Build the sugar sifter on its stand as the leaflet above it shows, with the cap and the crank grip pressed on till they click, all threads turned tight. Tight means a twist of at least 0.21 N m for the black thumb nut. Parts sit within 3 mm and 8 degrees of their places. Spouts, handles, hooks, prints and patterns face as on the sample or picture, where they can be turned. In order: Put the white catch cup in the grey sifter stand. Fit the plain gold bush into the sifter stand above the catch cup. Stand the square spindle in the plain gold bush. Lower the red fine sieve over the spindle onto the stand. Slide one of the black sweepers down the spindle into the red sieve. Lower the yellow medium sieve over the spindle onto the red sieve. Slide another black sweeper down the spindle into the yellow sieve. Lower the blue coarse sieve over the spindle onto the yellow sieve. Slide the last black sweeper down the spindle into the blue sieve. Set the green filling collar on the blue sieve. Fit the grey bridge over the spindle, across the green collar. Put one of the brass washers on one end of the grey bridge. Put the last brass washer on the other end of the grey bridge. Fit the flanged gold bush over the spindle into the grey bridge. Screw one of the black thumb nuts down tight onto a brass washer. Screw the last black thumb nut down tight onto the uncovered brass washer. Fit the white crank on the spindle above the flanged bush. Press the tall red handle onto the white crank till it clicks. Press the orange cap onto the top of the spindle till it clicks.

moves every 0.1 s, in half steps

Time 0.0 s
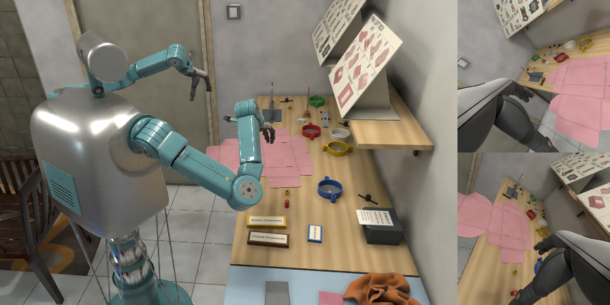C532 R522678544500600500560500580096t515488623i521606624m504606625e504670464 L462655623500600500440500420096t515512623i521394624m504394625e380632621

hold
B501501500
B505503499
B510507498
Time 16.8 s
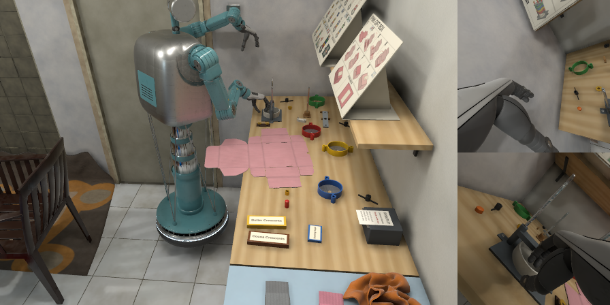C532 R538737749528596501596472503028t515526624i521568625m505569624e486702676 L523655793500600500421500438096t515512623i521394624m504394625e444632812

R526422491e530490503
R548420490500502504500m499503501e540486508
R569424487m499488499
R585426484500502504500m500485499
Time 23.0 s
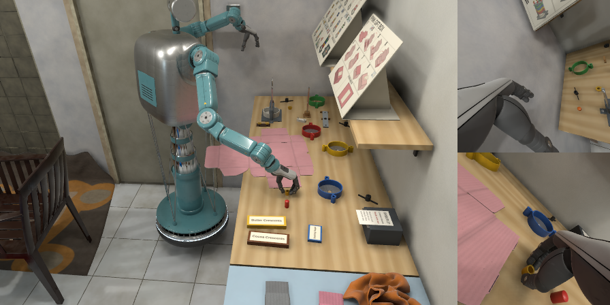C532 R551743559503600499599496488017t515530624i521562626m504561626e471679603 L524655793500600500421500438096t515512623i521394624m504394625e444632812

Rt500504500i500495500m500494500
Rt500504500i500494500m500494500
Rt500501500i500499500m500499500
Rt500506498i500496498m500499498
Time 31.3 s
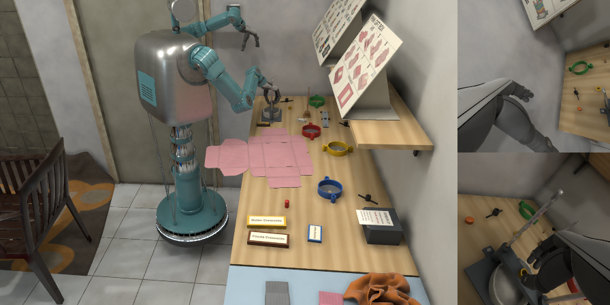C532 R552724750504600500599496515022t515528624i522565625m504565625e507693676 L524655793500600500421500438096t515512623i521394624m504394625e444632812

R500478500
R500492500
hold
hold
Rt500499501i499503501
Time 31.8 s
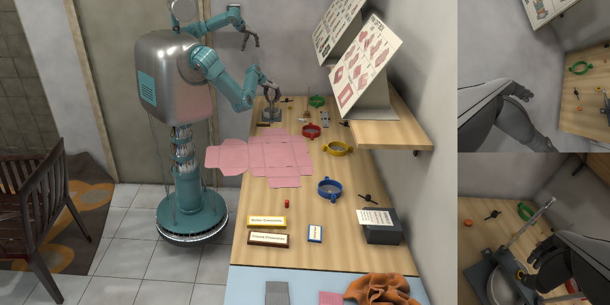C532 R552722750504600500599496514022t515528624i522565625m504565625e508692677 L524655793500600500421500438096t515512623i521394624m504394625e444632812

Rt500490502i499513503m501492494
Rt500476502i497526502m502480476
Rt500467499i495533498m502479459
Rt500470497i495527496m502489463
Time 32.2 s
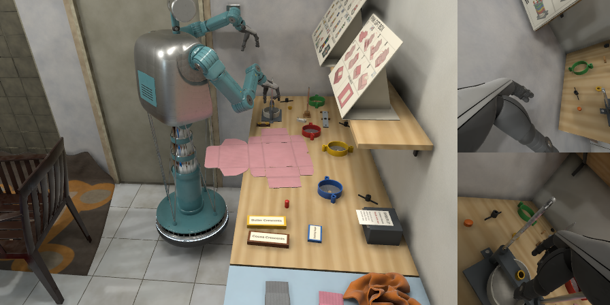C532 R552722750504600500599496514054t515501626i517596626m506543591e508692677 L524655793500600500421500438096t515512623i521394624m504394625e444632812

Rm501499477
Rm500501490
Rm500500495
hold
Rt501503501i500497501
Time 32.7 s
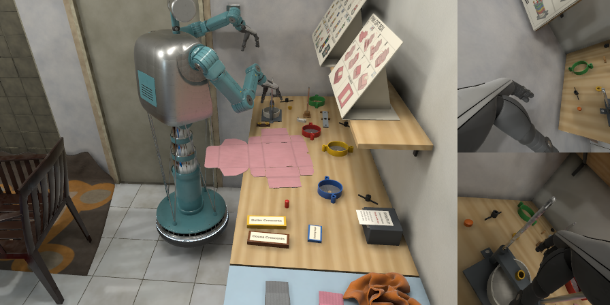C532 R552722750504600500599496514072t515488623i515606624m506543575e508692677 L524655793500600500421500438096t515512623i521394624m504394625e444632812

R504490498t501510502i500489502
R512478497502502500500t500515501i499484501
R524454493504504500500t500513500i500486500
R537430490508506500500t500509500i500489500
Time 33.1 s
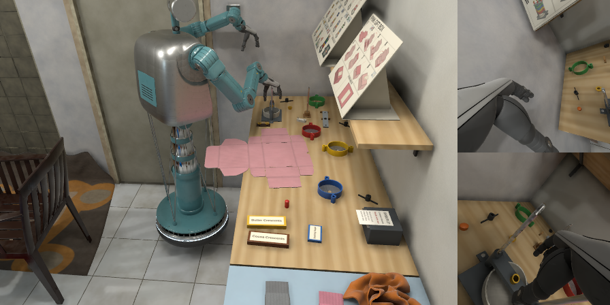C532 R555717749504600501599496513049t515502625i515589625m506543575e509691677 L524655793500600500421500438096t515512623i521394624m504394625e444632812

R545412488510506500500t500510500i500488500e538470504
R549406486510508502500t500513500i500487500e542466506
R551402486510508502500i500488500e542462512
R553404484510508500500t500509500i500495500
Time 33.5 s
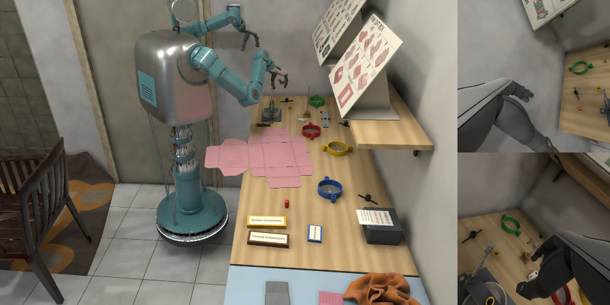C532 R565698747503600508600497507029t515515625i515575625m506543575e517684679 L524656793500600500421500438096t515512623i521394624m504394625e444632812

R557418479512508501500t500509500i500495500
R565438471512508501500t500500499m500500499
R576466463512508503500t500505499i501490499m500500498
R584494456514510503500t500503500i500498500m500501500
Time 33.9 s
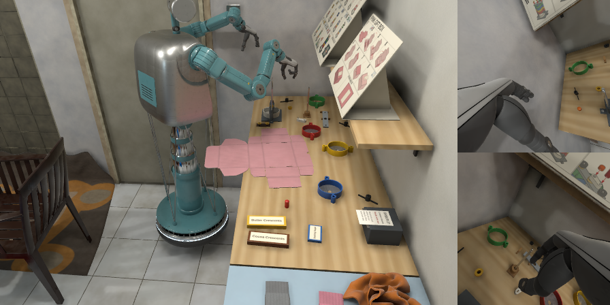C532 R578685741502599517600497501020t515521624i515569625m506543573e524678678 L524655793500600500421500438096t515512623i521394624m504394625e444632812

R582528458514510501500t500505499i500497499
R572554467512510501500t500500501i499503500m500500501
R559576483512508501500t500500501
R550592492512508499500
